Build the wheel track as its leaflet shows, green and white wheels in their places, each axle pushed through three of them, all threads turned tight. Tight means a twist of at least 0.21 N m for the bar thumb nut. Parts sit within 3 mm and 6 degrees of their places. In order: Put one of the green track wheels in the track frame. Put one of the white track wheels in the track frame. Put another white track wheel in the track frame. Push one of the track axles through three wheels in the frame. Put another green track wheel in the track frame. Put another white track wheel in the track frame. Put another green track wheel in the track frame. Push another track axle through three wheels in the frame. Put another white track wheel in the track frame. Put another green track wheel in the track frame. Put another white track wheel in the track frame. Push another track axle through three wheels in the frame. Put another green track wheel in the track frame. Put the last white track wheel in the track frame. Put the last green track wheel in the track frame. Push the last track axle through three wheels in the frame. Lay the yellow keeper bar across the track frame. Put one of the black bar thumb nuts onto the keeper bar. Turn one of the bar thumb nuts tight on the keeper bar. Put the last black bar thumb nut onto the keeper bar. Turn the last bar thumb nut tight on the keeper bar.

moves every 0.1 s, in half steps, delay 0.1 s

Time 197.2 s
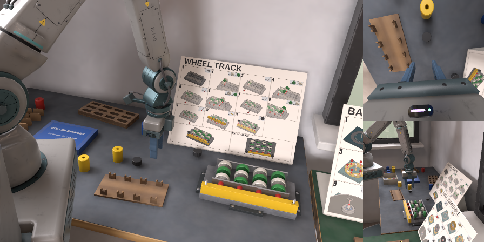C530 R490645454500600500524500597046e467504433

R426514536
R464526518
R493536504
R503538501
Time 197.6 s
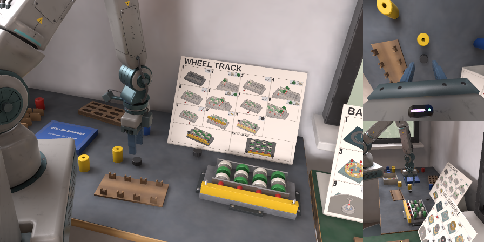C530 R477649460500600500524500597046e459505441

R502528499
R500514500
hold
hold
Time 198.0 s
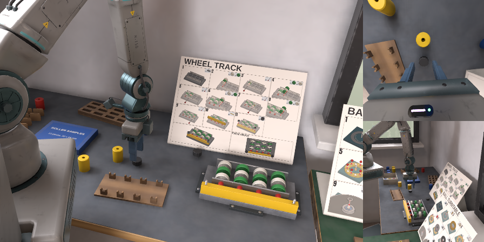C530 R478654460500600500524500597046e462510444

hold
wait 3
R500516500500516500500
R502532499500528500500
R503534501500522500500
